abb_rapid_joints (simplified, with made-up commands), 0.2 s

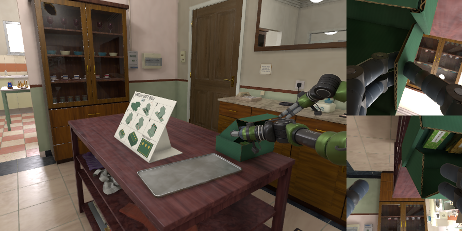R joints -24 -23 131 -49 -76 -69, 456 -161 189, 67 16 -73, -28 96 -5, 80, tips 0 -50 146, 12 48 146, -12 47 147. L joints -27 -20 103 -75 -51 -9, 521 111 132, 92 -29 -25, 27 95 -12, 0, tips 0 6 144, 12 -8 146, -12 -8 146. Torso joints 694. Base. Camera -118 848 431, 83 -51 -24, -53 -85 1
T_ROB_R: MoveAbsJ [-24.1,-22.8,130.8,-49.2,-76.0,-68.5], v10, fine, tool0;
T_ROB_R: g_MoveTo 80.3;
T_ROB_R: Set_thumb [0.0,-50.0,145.6];
T_ROB_R: Set_index [11.5,48.1,146.4];
T_ROB_R: Set_middle [-11.5,46.7,146.5];
T_ROB_L: MoveAbsJ [-27.5,-20.0,103.5,-74.9,-51.0,-8.5], v10, fine, tool0;
T_ROB_L: g_MoveTo 0.0;
T_ROB_L: Set_thumb [0.0,6.0,143.9];
T_ROB_L: Set_index [11.5,-7.5,146.3];
T_ROB_L: Set_middle [-11.5,-7.6,146.5];
Set_torso [693.7];
Set_base [0.0,0.0,0.0];

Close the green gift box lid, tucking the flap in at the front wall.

T_ROB_R: MoveAbsJ [-23.1,-10.4,134.0,-41.3,-91.6,-95.1], v300, fine, tool0;
T_ROB_R: g_MoveTo 81.1;
T_ROB_R: Set_thumb [0.0,-49.8,145.6];
T_ROB_R: Set_index [11.5,48.4,146.4];
T_ROB_R: Set_middle [-11.5,48.8,146.4];
T_ROB_L: MoveAbsJ [-27.4,-19.9,103.3,-75.0,-50.9,-8.4], v10, fine, tool0;
T_ROB_L: Set_thumb [0.0,-15.3,132.7];
T_ROB_L: Set_index [11.5,16.2,132.9];
T_ROB_L: Set_middle [-11.5,15.3,133.5];
Set_base [-0.1,0.0,0.0];
